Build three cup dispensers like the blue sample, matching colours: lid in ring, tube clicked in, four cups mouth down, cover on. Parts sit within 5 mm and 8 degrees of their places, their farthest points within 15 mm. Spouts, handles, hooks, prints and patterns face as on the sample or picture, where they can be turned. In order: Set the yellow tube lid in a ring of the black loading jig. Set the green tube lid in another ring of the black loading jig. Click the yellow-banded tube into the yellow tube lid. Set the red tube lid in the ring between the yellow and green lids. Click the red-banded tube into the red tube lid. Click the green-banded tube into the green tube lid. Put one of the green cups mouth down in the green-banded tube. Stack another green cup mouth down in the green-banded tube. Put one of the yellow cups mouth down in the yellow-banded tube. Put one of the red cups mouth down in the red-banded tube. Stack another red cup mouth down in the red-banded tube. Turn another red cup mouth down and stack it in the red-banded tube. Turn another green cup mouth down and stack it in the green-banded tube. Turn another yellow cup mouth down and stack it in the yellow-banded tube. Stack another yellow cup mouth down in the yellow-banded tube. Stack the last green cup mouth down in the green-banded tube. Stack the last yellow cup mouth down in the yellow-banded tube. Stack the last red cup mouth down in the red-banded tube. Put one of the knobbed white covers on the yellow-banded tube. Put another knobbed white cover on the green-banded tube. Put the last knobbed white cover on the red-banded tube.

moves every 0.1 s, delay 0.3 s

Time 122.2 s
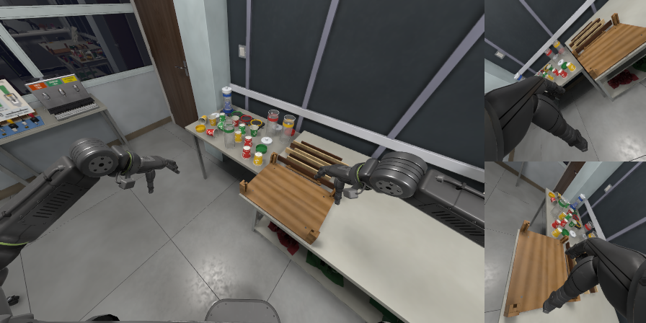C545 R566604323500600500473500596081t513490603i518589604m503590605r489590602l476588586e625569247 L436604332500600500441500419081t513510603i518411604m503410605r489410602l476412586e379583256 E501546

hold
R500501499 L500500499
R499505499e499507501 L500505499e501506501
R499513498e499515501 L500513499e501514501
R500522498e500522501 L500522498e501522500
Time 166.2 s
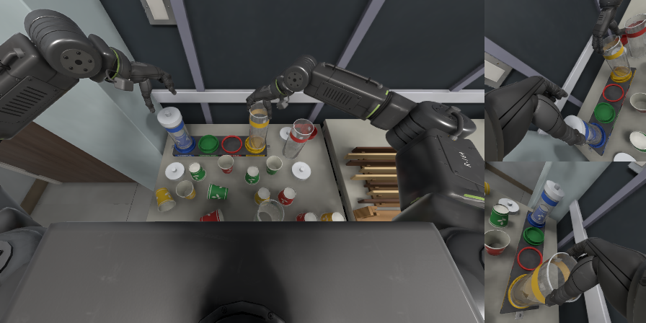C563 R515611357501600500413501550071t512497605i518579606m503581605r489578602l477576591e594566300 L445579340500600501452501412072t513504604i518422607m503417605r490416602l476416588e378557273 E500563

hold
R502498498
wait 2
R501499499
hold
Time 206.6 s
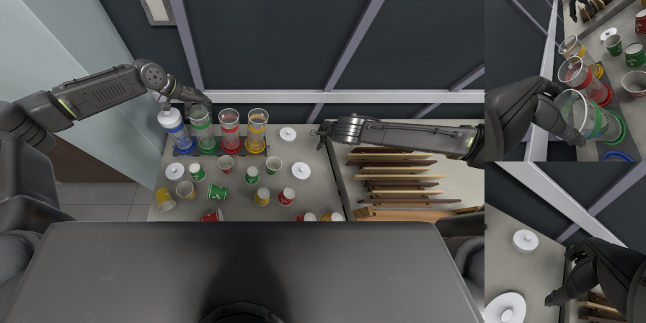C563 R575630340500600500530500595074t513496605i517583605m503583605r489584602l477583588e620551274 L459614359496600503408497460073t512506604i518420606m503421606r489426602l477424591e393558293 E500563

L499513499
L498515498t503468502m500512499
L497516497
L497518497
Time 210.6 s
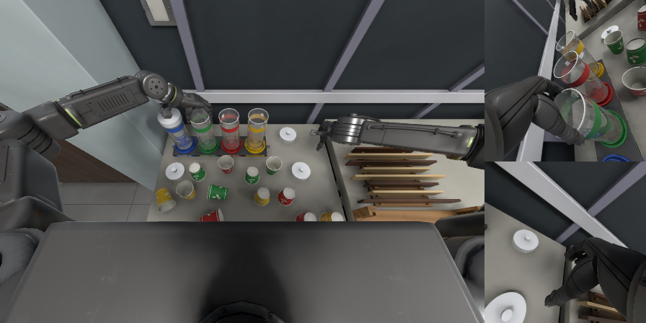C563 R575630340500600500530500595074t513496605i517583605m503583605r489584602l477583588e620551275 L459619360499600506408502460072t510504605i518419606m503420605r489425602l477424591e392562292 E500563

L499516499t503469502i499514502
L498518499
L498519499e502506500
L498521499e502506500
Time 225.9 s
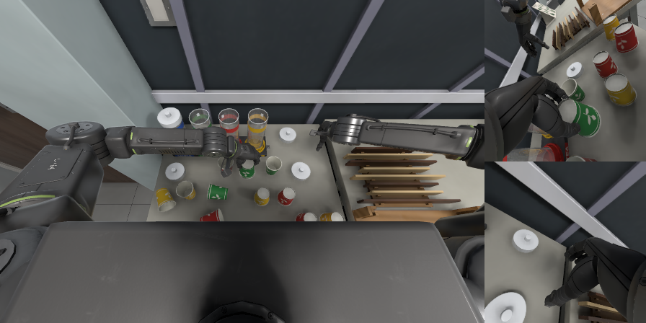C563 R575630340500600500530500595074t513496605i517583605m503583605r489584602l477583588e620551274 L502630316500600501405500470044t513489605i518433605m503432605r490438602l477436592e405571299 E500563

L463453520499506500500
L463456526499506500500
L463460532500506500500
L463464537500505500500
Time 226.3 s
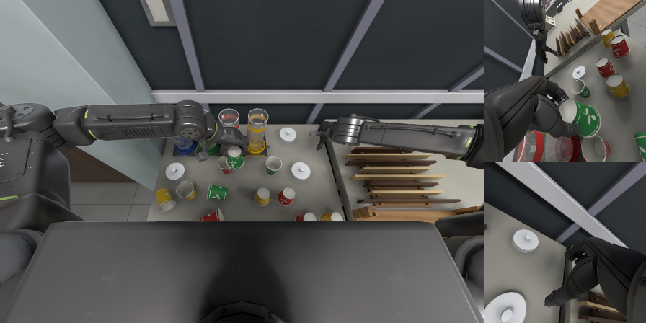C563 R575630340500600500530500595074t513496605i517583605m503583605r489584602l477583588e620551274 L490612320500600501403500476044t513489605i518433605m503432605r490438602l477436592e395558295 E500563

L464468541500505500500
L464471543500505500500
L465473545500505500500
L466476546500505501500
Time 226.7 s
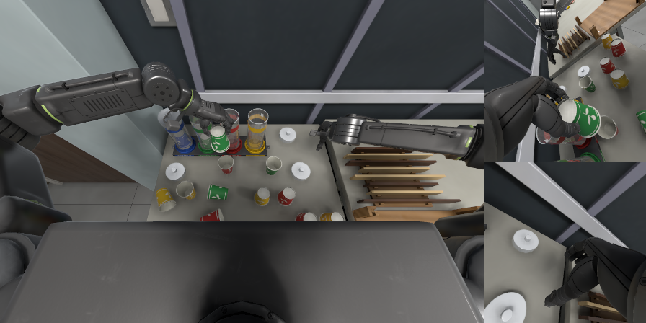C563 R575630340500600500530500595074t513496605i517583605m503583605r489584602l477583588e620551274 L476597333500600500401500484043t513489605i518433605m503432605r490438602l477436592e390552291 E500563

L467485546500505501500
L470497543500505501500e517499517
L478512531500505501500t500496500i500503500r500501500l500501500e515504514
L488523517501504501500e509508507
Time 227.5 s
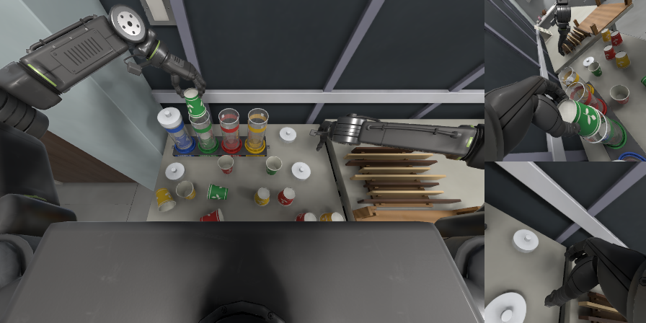C563 R575630340500600500530500595074t513496605i517583605m503583605r489584602l477583588e620551274 L458594358500600500400500495043t513488605i518433606m503432605r490438602l477437592e396552297 E500563

hold
hold
L501510499
L501521498
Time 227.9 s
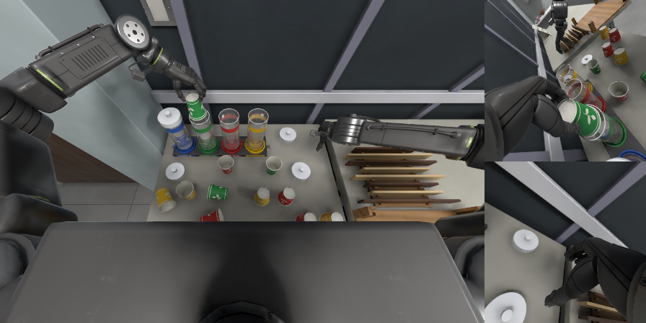C563 R575630340500600500530500595074t513496605i517583605m503583605r489584602l477583588e620551274 L458595358500600500400500495043t513488605i518433606m503432605r490438602l477437592e396552297 E500563

L501532498
L500536499t500497500i500502500
L500536499t500499500i500501500
L500532499t500501500i500499500m500499500r500499500l500499500
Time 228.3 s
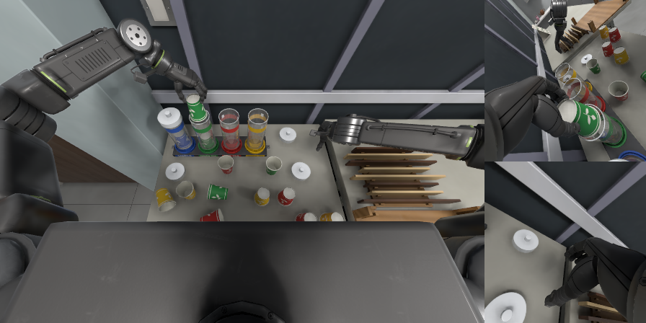C563 R575630340500600500530500595074t513496605i517583605m503583605r489584602l477583588e620551274 L459599358500600500400500495043t513488605i518433606m503432605r490438602l477437592e397555297 E500563

L500521499t500501500i500498500m500498500r500498500l500498500
Lt500502500i500498500m500497500r500497500l500497500
Lt500503500i500497500m500497500r500497500l500497500
Lt500506500i500494500m500494500r500493500l500493500
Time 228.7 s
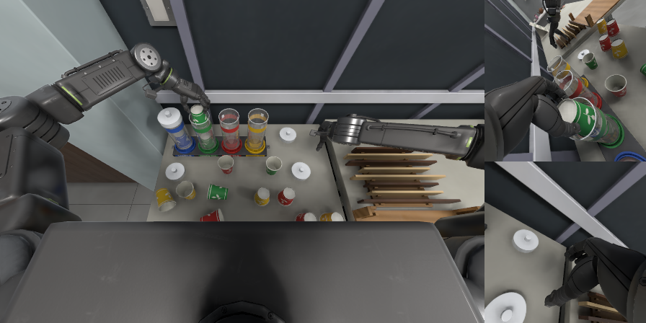C563 R575630340500600500530500595074t513496605i517583605m503583605r489584602l477583588e620551274 L459612358500600500400500495044t512489605i518433606m503432605r490438602l477436592e398560297 E500563

Lt500507500i500493500r500488500l500491500
Li500495500
hold
L500499498l500497499
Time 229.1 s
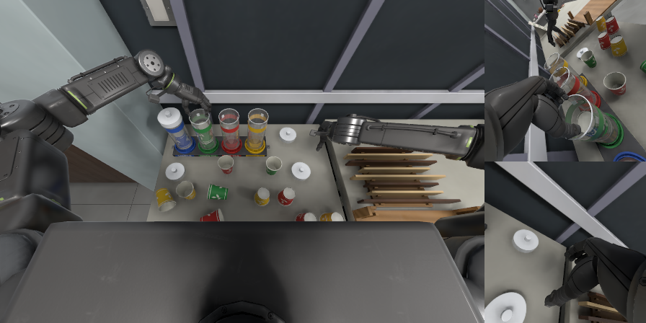C563 R575630340500600500530500595074t513496605i517583605m503583605r489584602l477583588e620551274 L459613358500600500400500495053t512493605i518428606m503427605r490433602l477430592e398561297 E500563

Ll500498499
hold
L500499499
hold
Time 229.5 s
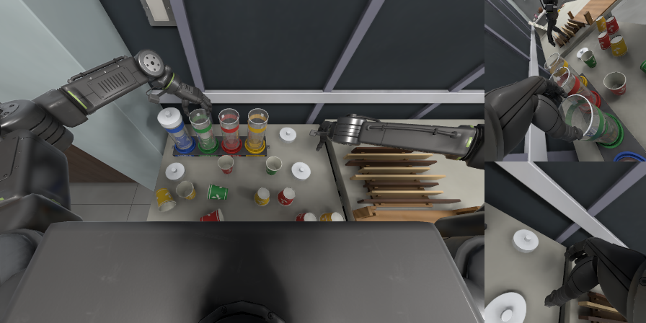C563 R575630340500600500530500595074t513496605i517583605m503583605r489584602l477583588e620551274 L459613358500600500400500495060t512497605i518424606m503425605r490424602l477424591e398561297 E500563

hold
L504490492e497493499
L509482483t500501500i500498500m500498500r500498500l499495498e492490495
L518484467e487491490
L525493454500499499500e485495487
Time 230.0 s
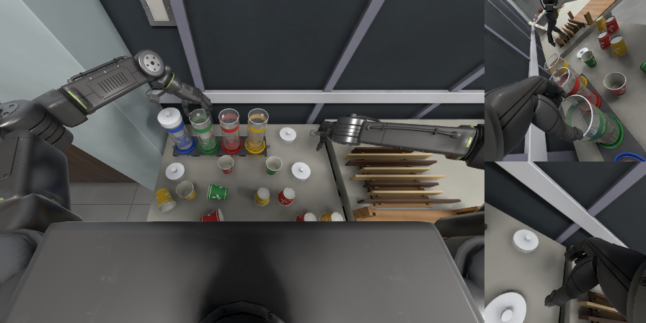C563 R575630340500600500530500595074t513496605i517583605m503583605r489584602l477583588e620551274 L459613358500600500400500495060t512497605i518424606m503425605r490424602l478426592e398560297 E500563

L531502446e486497487
L534505444
L536508445
L538510446499500498500
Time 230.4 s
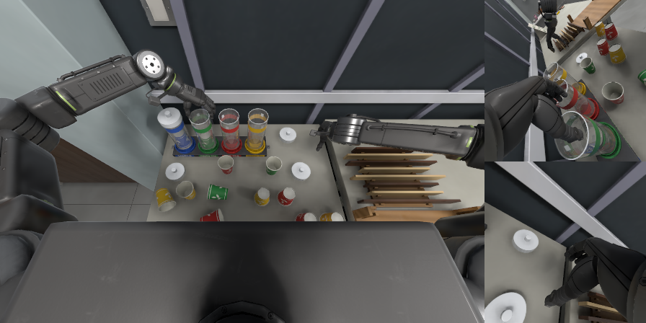C563 R575630340500600500530500595074t513496605i517583605m503583605r489584602l477583588e620551274 L467609345500600501400500494063t512498605i518423606m503423605r490422602l477424591e392557293 E500563

L540513448
L541516451499499498500
L544519455500499499500
L546523459
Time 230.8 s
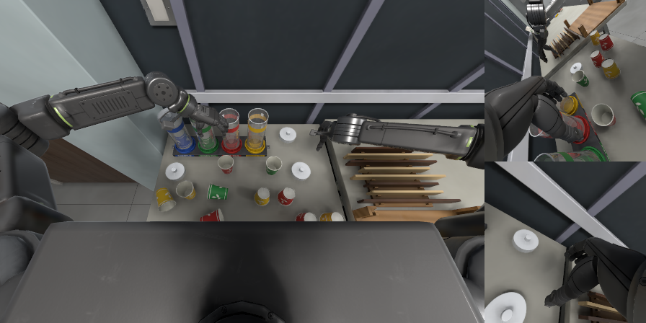C563 R575630340500600499530500595074t513496605i517583605m503583605r489584602l477583588e620551274 L478612328501600500400501494063t512498605i518423606m503423605r490422602l477424591e392559292 E500563

L547527462
L546529464500499499500
L545532465500499500500
L544535466500499500500
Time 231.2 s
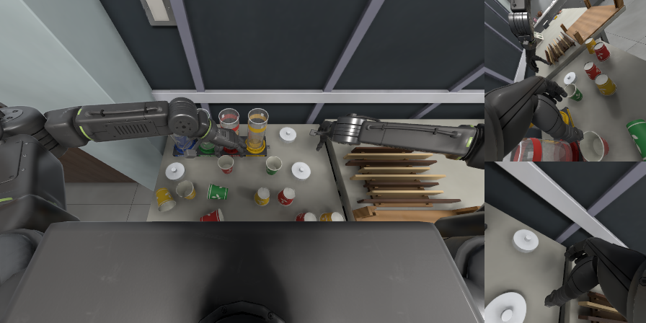C563 R575630340500600500530500595074t513496605i517583605m503583605r489584602l477583588e620551274 L496620312501600500400501493063t512498605i518423606m503423605r490422602l477424591e400565297 E500563

L542538468e542538506
L539539471500499500500
L531537476
L521532483500498501500
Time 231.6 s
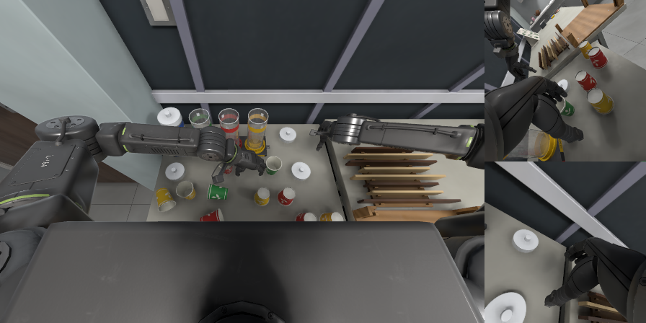C563 R575630340500600500530500595074t513496605i517583605m503583605r489584602l477583588e620551274 L509631301501600500400501492063t512498605i518423606m503423605r490422602l477424591e414579301 E500563

L511521490
L503510496501499500500
hold
hold
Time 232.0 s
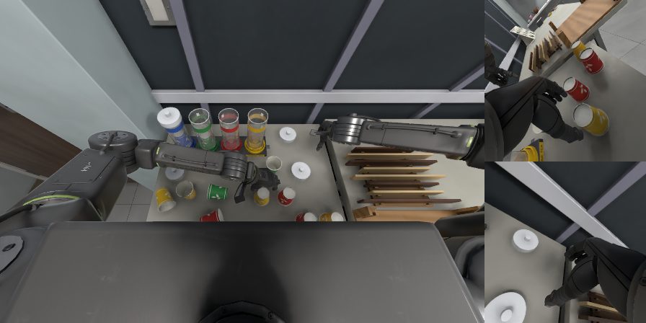C563 R575630340500600500530500595074t513496605i517583605m503583605r489584602l477583588e619551274 L520643293500600499400500491063t512498605i518423606m503423605r490422602l477424591e423588300 E500563

L499500499
L499501499
L499509499
L499519499
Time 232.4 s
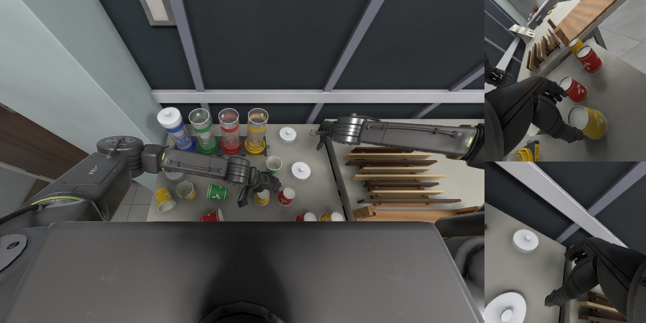C563 R575630340500600500530500595074t513496605i517583605m503583605r489584602l477583588e619551274 L520645293500600500400500490063t512498605i518423606m503423605r490422602l477424591e424589299 E500563

L498525499
L498525499t500499500i500501500m500503500r500502500l500503500
L499517500t500496500i500503500m500505500r500505500l500505500
L499510499m500505500
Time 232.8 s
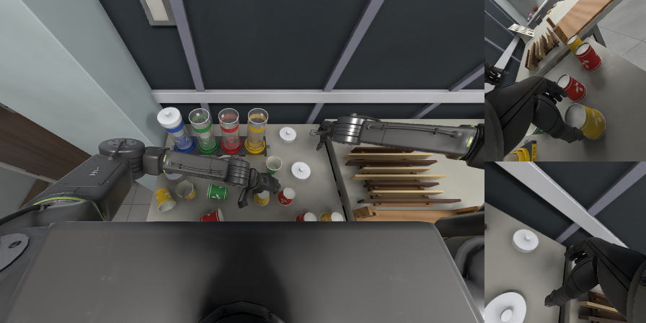C563 R575630340500600500530500595074t513496605i517583605m503583605r489584602l477583588e619551274 L520651293500600500400500490063t512498605i518423606m503423605r490422602l477424591e424591297 E500563

Lt500496500i500503500m500505500r500505500
Lt500497500i500503500m500505500r500505500l499503500
Lt500496500i500503500m500505500r500505500l499506500
Li500504500m500505500r500505500
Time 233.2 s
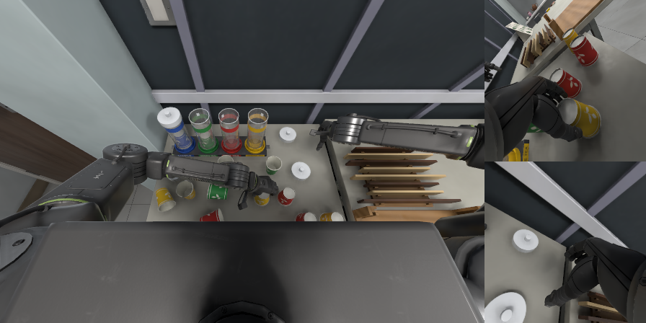C563 R575630340500600500530500595074t513496605i517583605m503583605r489584602l477583588e619551274 L520655293500600500400500490055t512495605i518426606m503428605r490427602l478429592e424593296 E500563

Lt500496500m500505500r500505500l500505500
Lt500501500i500504500m500501500r500505500l500505500
Li500504500m500499500r500505500l500506500
Li500504500m500499500r500505500l500505500
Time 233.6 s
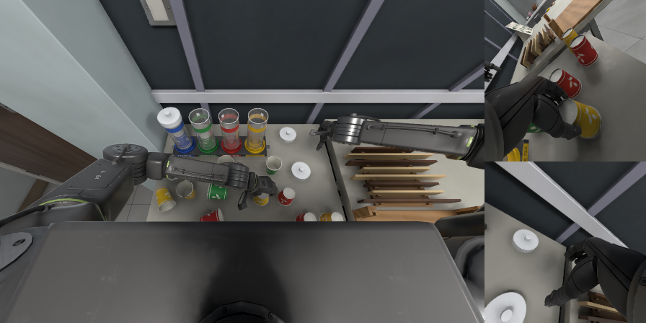C563 R575630340500600500530500595074t513496605i517583605m503583605r489584602l477583588e619551274 L520655293500600500400500490048t513492605i518430606m503433605r490433602l477435592e424594296 E500563

Li500505500r500505500l500505500
Li500505500r500505500l500505500
Li500506500r500505500l500505500
L499497499t500495500i500502500m500501500r500499500l500494500
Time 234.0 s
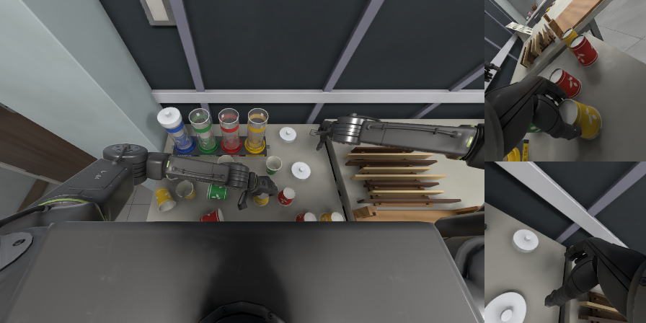C563 R575630340500600500530500595074t513496605i517583605m503583605r489584602l477583588e619551274 L520655293500600500400500490047t512493605i518434606m503433605r490439602l477442592e424594296 E500563

L499485500500501500500
L499470502t500493500m500502500r500498500l500494500
L499455510500502499500i500503499m500502500l500499500
L498448519500502499500m500502500r500501500e496464522
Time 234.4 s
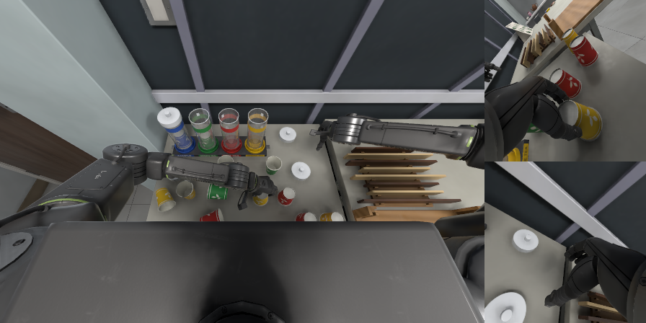C563 R575630340500600500530500595074t513496605i517583605m503583605r489584602l477583588e619551274 L520653293500600500400500490046t512493605i518436606m503433605r490441602l476440592e424593296 E500563

L497445528500503499500e495456524
L496444533500503499500e496454522
L496443533499503500500e495456518
L495442531500503500500e494459514
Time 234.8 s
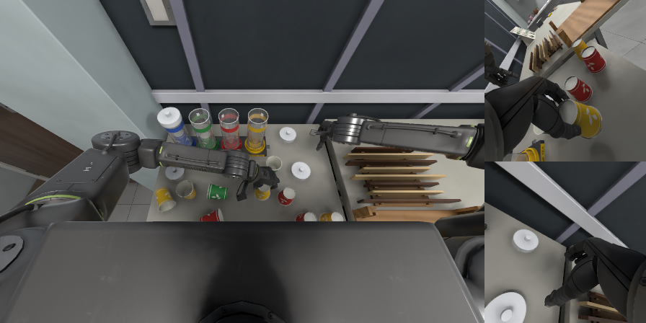C563 R575630340500600500530500595074t513496605i517583605m503583605r489584602l477583588e619551274 L520637299501600500400501493044t512492605i518436605m503434605r490441602l476439592e422582303 E500563

L494443531500503500500e494461511
L494444532500503500500e496463509
L494448537500503500500
L495452542500503500500
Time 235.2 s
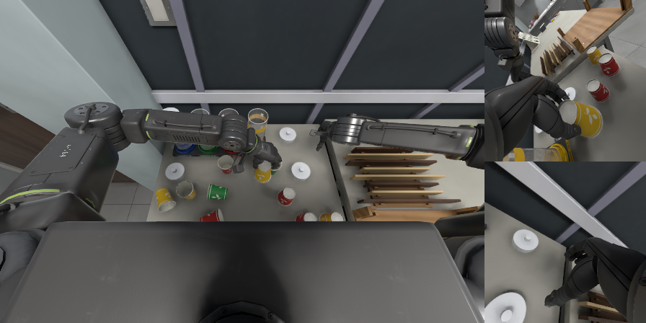C563 R575630340500600500530500595074t513496605i517583605m503583605r489584602l477583588e619551274 L518615312501600500400501497044t512492605i518436605m503435605r490441602l476439592e420568308 E500563

L495458549500503500500
L495463553500503500500
L495469557500503500500
L495474558501503500500
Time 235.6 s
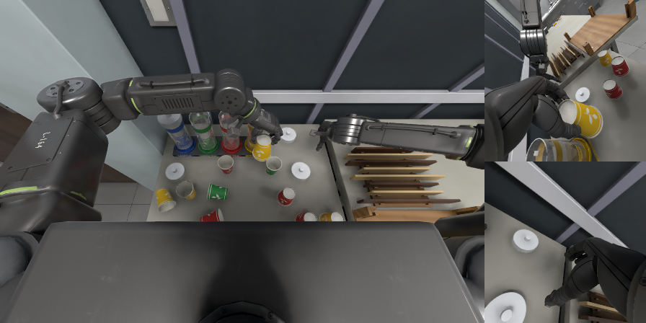C563 R575630340500600500530500595074t513496605i517583605m503583605r489584602l477583588e619551274 L517598328501600500400501501044t512492605i518436605m503435605r490441602l476439592e421557311 E500563

L495480559501503500500
L495489557e532493509
L496506542501502501500t501496500
L497519525
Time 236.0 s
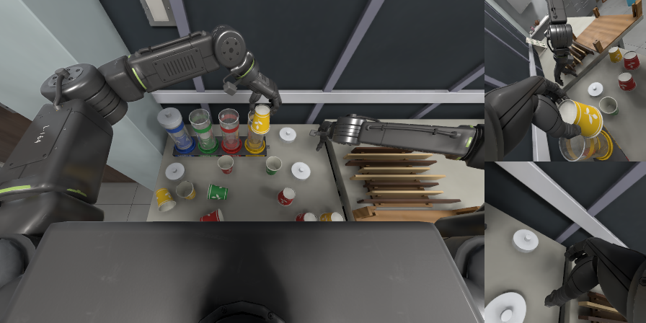C563 R575630340500600500530500595074t513496605i517583605m503583605r489584602l477583588e619551274 L516590346501600500400501504043t512491605i518436605m503435605r490441602l476439592e428554313 E500563

L498520510
L498512503501500500500
hold
hold
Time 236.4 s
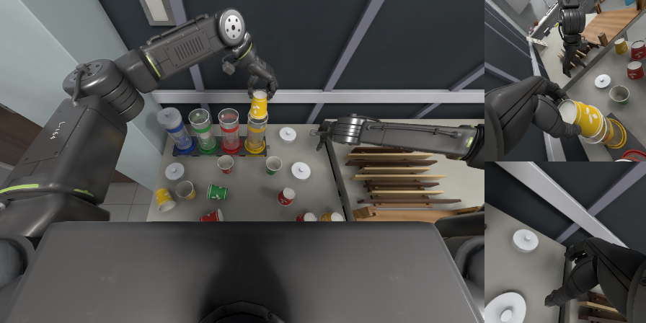C563 R575630340500600500530500595074t513496605i517583605m503583605r489584602l477583588e619551274 L515594358500600500400500506043t513491605i518436605m503435605r490441602l476439592e435555314 E500563

hold
hold
L500500498503500500500
L502501498506500501500
L502509498
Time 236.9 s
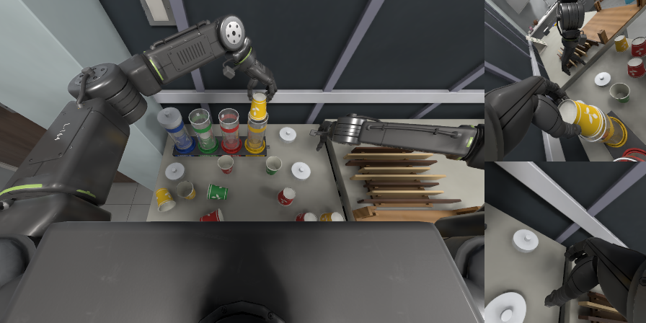C563 R575630340500600500530500595074t513496605i517583605m503583605r489584602l477583588e619551274 L515595358500600500400500506043t513491605i518436605m503435605r490441602l476439592e435555314 E500563

L501518498
L499529498
L499535498501500500500t500497500
L499536499t500499500i500501500
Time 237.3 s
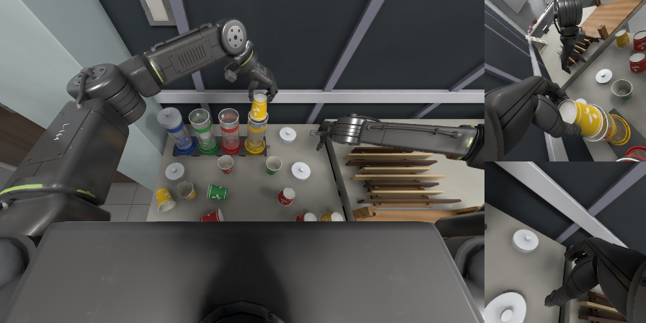C563 R575630340500600500530500595074t513496605i517583605m503583605r489584602l477583588e619551274 L516599358499600505400499506043t513491605i518436605m503435605r490441602l476439592e434557314 E500563

L499532499t500501500i500499500m500499500r500499500l500499500e504513498
L499521498t500502500i500498500m500498500r500498500l500498500e504509499
Lt500502500i500498500m500497500r500497500l500497500e501503499
Lt500503500i500497500m500497500r500497500l500497500
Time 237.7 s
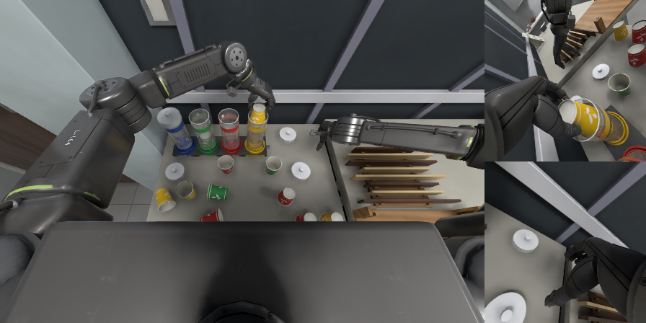C563 R575630340500600500530500595074t513496605i517583605m503583605r489584602l477583588e619551274 L516610358499600506400499506044t513492605i518436605m503435605r490441602l476439592e435563313 E500563

Lt500505500i500493500m500493500r500493500l500493500
Lt500507500i500489500m500490500r500486500l501487499
Lt500504500m500492500r500486500
hold
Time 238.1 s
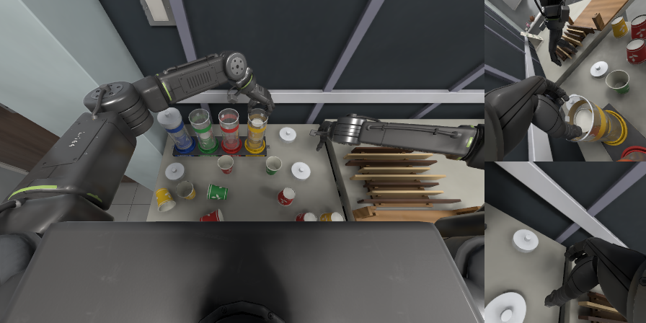C563 R575630340500600500530500595074t513496605i517583605m503583605r489584602l477583588e619551274 L516613358499600506400499506051t513495605i518432605m503431606r490437602l476435592e435564313 E500563

hold
R500485498 L502494491l500499500
R502470498 L505490480499500500500r500499500l500499500
R503453497 L511497464l499498499
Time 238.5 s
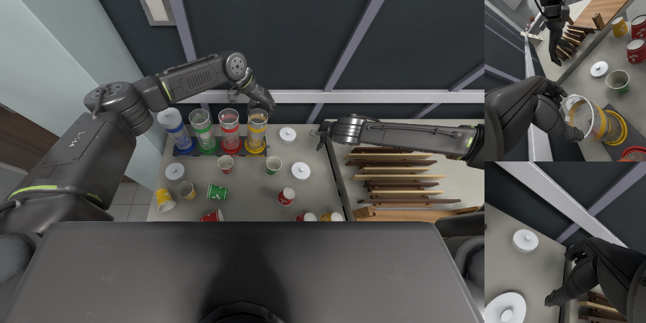C563 R575630340500600499530500595074t513496605i517583605m503583605r489584602l477583588e619551274 L516613358499600506400499506063t512499605i518423605m503423606r490423602l477423591e435564313 E500563

R503444496 L517508451499499500500
R500438498 L521518443
R497438499500500500500e504482490 L523521441498500499500e501509498
R495447500e501484496 L524524442498500499500
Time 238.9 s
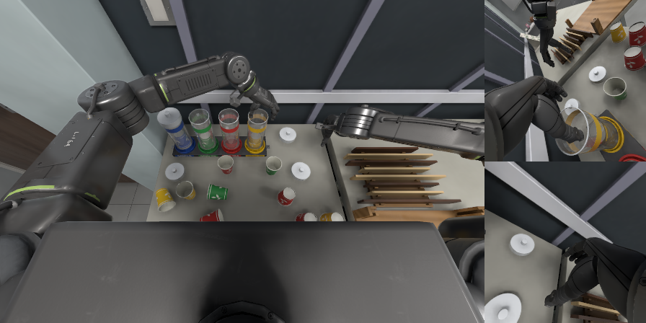C563 R576614340500600500530500595074t513496605i517583605m503583605r489584602l477583588e622547269 L520613346499600505400499506064t512499605i518423605m503423606r490422602l477423591e432563313 E500563

R495459500e499487500 L525525443
R496475500 L525527444l500497499
L526528445499500499500
L526529446498500499500
